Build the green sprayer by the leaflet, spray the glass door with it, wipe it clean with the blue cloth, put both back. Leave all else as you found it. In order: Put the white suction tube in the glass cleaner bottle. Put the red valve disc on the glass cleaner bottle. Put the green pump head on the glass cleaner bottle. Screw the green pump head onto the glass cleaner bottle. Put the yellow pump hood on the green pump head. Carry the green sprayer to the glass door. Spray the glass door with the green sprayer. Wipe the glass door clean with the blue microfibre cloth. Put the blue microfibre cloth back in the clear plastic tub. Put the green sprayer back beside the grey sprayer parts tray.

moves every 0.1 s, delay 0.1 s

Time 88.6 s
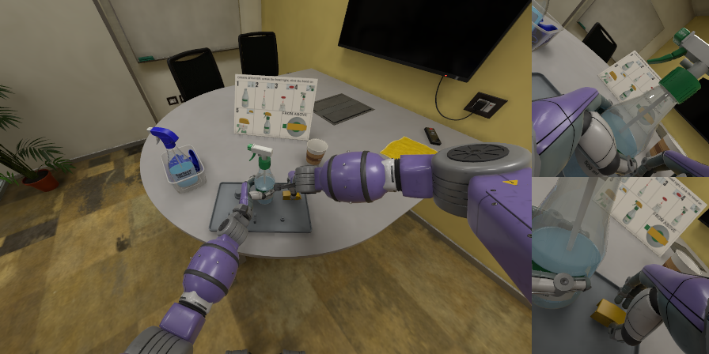C548 R526640354501600500502500600027t516529623i523571624m506571624r490540565e580552294 L502627356582514555556500417061t515489624i520412627m504414625r487412622e454607240 E500548

R500504500m500504501r500500501
Rt500496500
hold
Rt500505500i500497500m500497500
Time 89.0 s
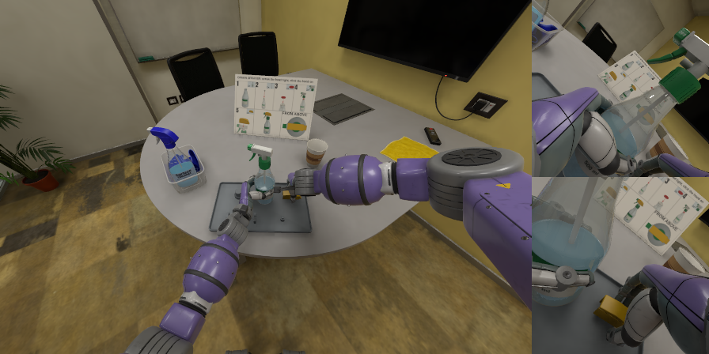C548 R526642354500600500502500600041t515519625i523575626m506575625r490540566e579553294 L502627356582514555556500417061t515489624i520412627m504414625r487412622e454607240 E500548

Rt500506500i500495500m500495500
Ri500495500m500495500
Rt500505500i500495500m500495500
Rt500504500i500495500m500495500
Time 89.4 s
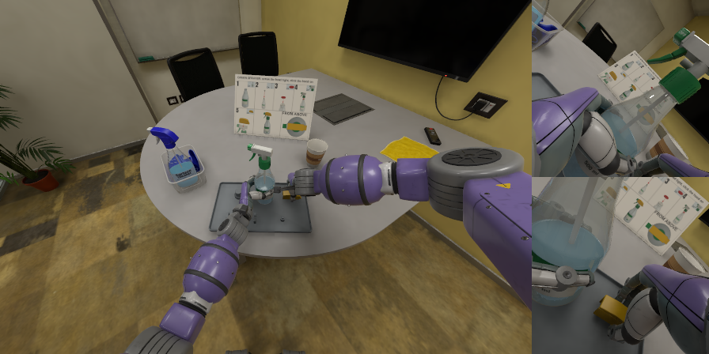C548 R526642354500600500502500600031t515524625i523570626m506570625r490540566e579553294 L502627356582514555556500417061t515489624i520412627m504414625r487412622e454607240 E500548

Rt500504500i500495500m500495500
Rt500505500i500494500m500495500
Rt500505500i500494500m500495500
Rt500504499i500498499m500498499
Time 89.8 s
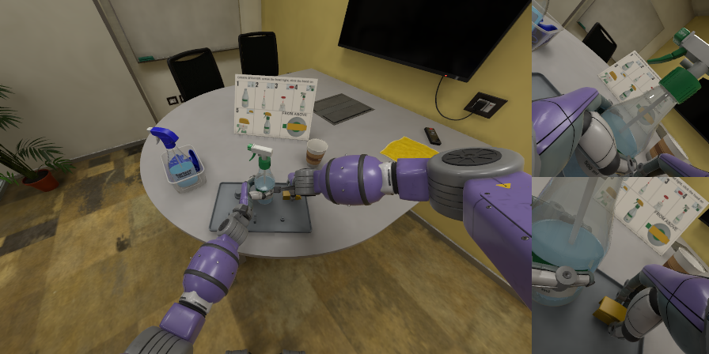C548 R526642354500600500502500600022t515528625i524565626m506565626r490540566e579553294 L502627356582514555556500417061t515489624i520412627m504414625r487412622e454607240 E500548

Rt501512497i499495498m500496498r500500498
Rt502519493i499492497m500493496r500500497
Rt502521493i499490497m500491496
R500498500i499489497m499490496r500500497
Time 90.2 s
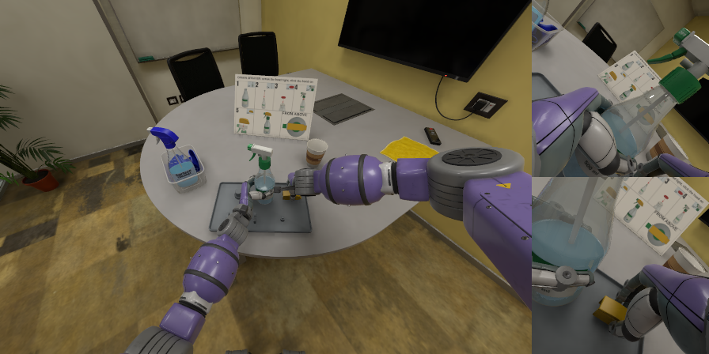C548 R526642354500600500502500600020t515530624i524564625m507565625r490540564e579553294 L502627356582514555556500417061t515489624i520412627m504414625r487412622e454607240 E500548

R500491500r500500497e502492502
R500483500e504486502
R500476500500501500500r500500497
R500471500500502500500
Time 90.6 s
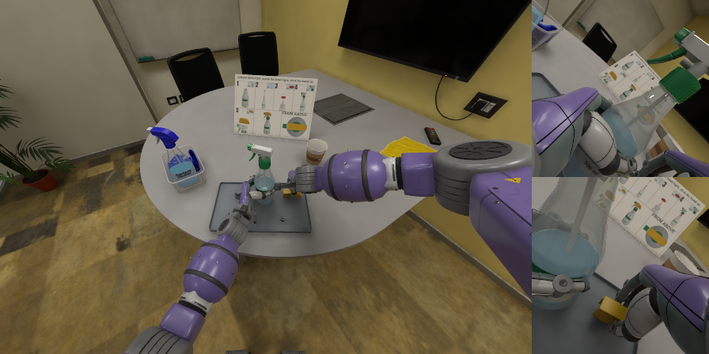C548 R526637354500600500503500600020t515530624i524564626m506564625r490540560e580551295 L502627356582514555556500417061t515489624i520412627m504414625r487412622e454608240 E500548

R500462500500504500500
R500455500500505500500r500501498e508473502
R499448500500505500500e507469502
R499445500499506500500e507469500
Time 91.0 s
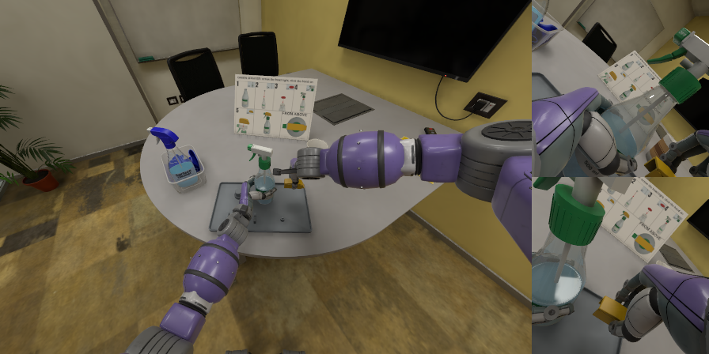C548 R526621354500600501508499600020t515530624i524564626m506564625r490541558e583542295 L502627356582514555556500417061t515489624i520412627m504414625r487412622e454607240 E500548

R500445500499506500500r500501499e505470499
R500444501499506500500e503470499
R500444500500506500500e501470499
R498445500500506500500
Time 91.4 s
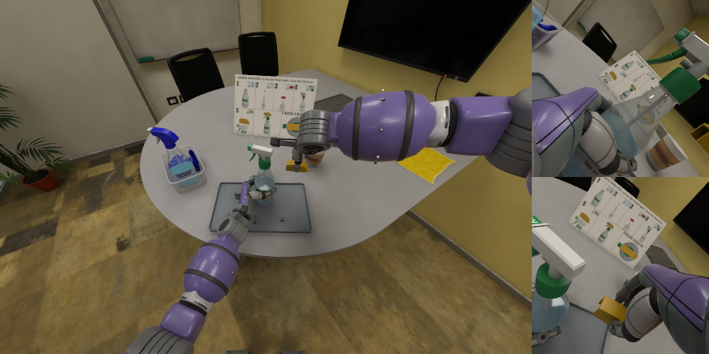C548 R526598354500600500517500599020t515530624i524564626m506564625r490542556e586530294 L502627356582514555556500417061t515489624i520412627m504414625r487412622e455607240 E500548

R490449500500507500500
R479454501499507500500
R465468502499507499500e466482513
R456481502500506499500e457486515
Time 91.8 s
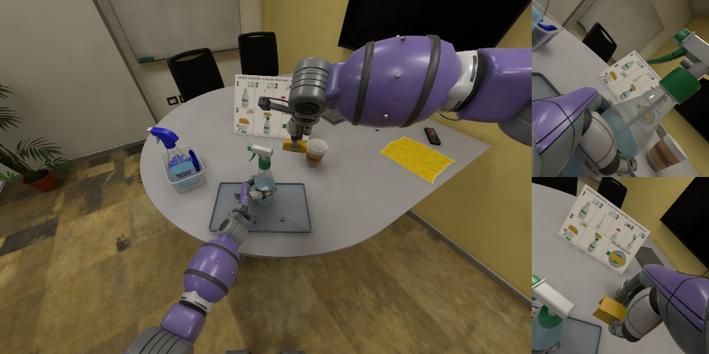C548 R520578354500600500526500597020t515530624i524564626m506564625r490542556e583520295 L502627356582514555556500417061t515489624i520412627m504414625r487412622e455607240 E500548

R457493501500505500500
R465498501500504500500
R472503501500503500500 Lt504451484r501507499
R477503501500502500500
